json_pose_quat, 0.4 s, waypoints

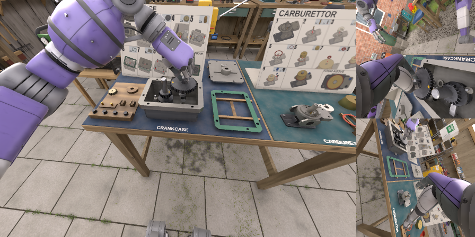R 348 -386 242, 27 -32 -91, 76 65 0, 96, tips 15 -12 123, 21 106 124, 4 106 125, -13 107 122. L 532 37 134, 36 -23 -91, 54 84 0, 1, tips 16 -35 124, 16 -57 125, 7 -44 65, -10 -35 64. Base. Camera 186 10 353, 63 8 -77, 13 -99 0
{"right": {"position": [0.348, -0.386, 0.242], "rotation": [0.197, 0.411, 0.885, -0.091], "gripper": 0.096, "thumb": [0.015, -0.012, 0.123], "index": [0.021, 0.106, 0.124], "middle": [0.004, 0.106, 0.125], "ring": [-0.013, 0.107, 0.122]}, "left": {"position": [0.532, 0.037, 0.134], "rotation": [0.209, 0.272, 0.937, -0.061], "gripper": 0.001, "thumb": [0.016, -0.035, 0.124], "index": [0.016, -0.057, 0.125], "middle": [0.007, -0.044, 0.065], "ring": [-0.010, -0.035, 0.064]}, "base": [0.000, 0.000, 0.000]}

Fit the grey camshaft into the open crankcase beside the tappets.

{"right": {"position": [0.348, -0.385, 0.242], "rotation": [0.197, 0.407, 0.887, -0.093]}, "left": {"position": [0.532, 0.037, 0.131], "gripper": 0.000, "thumb": [0.019, -0.066, 0.109], "index": [0.023, -0.025, 0.108], "middle": [0.006, -0.044, 0.065]}}
